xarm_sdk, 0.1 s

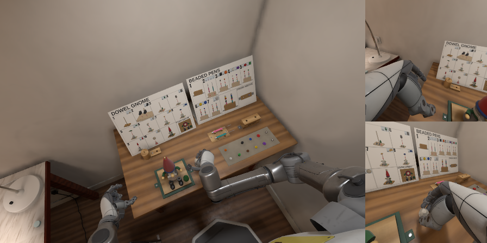R 519 -144 64, 35 22 -91, 51 -86 -1, 20, tips 15 30 134, 25 66 135, 7 67 136, -11 44 66. L 540 210 206, 25 -59 -77, -92 -39 0, 46, tips 12 -8 134, 17 -93 135, 7 -47 80, -11 -44 71. Camera 239 44 983, 48 -24 -84, -56 -82 -9
right.set_servo_cartesian([519.3, -143.7, 64.3, -179.7, -24.5, 30.4])
right.set_gripper_position(163)
right.move_thumb(15.2, 30.1, 134.4)
right.move_index(25.4, 65.6, 135.4)
right.move_middle(6.9, 66.7, 135.6)
right.move_ring(-10.8, 44.2, 65.9)
left.set_servo_cartesian([540.3, 209.9, 205.7, -179.9, -39.6, -67.0])
left.set_gripper_position(375)
left.move_thumb(11.7, -8.3, 133.7)
left.move_index(16.5, -93.0, 135.4)
left.move_middle(7.2, -47.4, 79.9)
left.move_ring(-10.7, -43.7, 71.2)

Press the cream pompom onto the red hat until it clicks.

right.set_servo_cartesian([522.3, -126.4, 112.3, -179.5, -24.6, 36.9])
right.set_gripper_position(36)
right.move_thumb(15.2, 36.6, 132.9)
right.move_index(25.0, 63.4, 134.7)
right.move_middle(6.8, 64.0, 134.7)
right.move_ring(-10.8, 45.2, 64.4)
left.set_servo_cartesian([540.5, 209.7, 205.8, -179.9, -39.6, -67.0])
left.set_gripper_position(376)
left.move_thumb(11.6, -7.9, 133.7)
left.move_index(16.5, -93.2, 135.4)
left.move_middle(7.2, -47.4, 79.2)
left.move_ring(-10.8, -43.8, 70.6)
